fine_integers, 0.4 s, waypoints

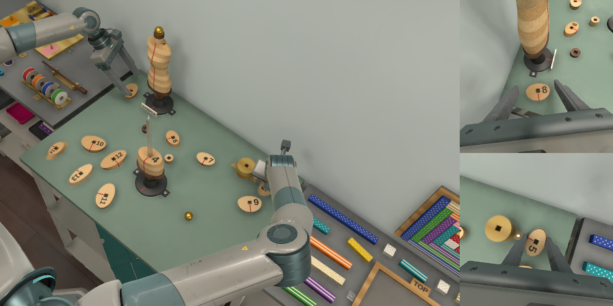R 794 -279 20, 35 16 -92, 23 -97 -8, 48. L 787 319 56, 20 -47 -86, -92 -40 0, 90. Base. Camera 51 -503 1199, 52 27 -81, 60 -79 13
79441,-27907,1973,-29469,-3175,-5558,4839,78708,31850,5646,23188,-15201,6393,8981,0,0,0

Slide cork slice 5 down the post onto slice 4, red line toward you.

78211,-26494,7239,-29085,-4736,-5501,4239,78708,31834,5652,23182,-15197,6396,8981,-6,-8,-1
